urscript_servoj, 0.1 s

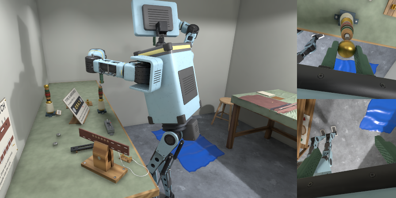R joints 20 131 20 96 135 -105 18, 326 -426 543, 0 0 -100, 0 -100 0, 110. L joints 109 12 -87 68 -88 94 110, 558 49 261, 1 -1 -100, 80 -60 1, 33. Torso joints 482. Base. Camera -532 1085 625, 50 -80 -33, -84 -54 2
servoj([0.3577, 2.2801, 0.3508, 1.6767, 2.3553, -1.8367, 0.3189]) # right
rq_move(0) # right
servoj([1.9061, 0.2047, -1.5177, 1.1933, -1.5424, 1.6425, 1.9235]) # left
rq_move(178) # left
set_torso([0.482])
set_base([0.000, 0.000, 0.0000])

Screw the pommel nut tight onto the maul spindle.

servoj([0.3586, 2.2794, 0.3503, 1.6772, 2.3548, -1.8370, 0.3189]) # right
servoj([1.8987, 0.2204, -1.5224, 1.1835, -1.5491, 1.6354, 1.8965]) # left
rq_move(208) # left
set_base([0.000, 0.000, 0.0001])
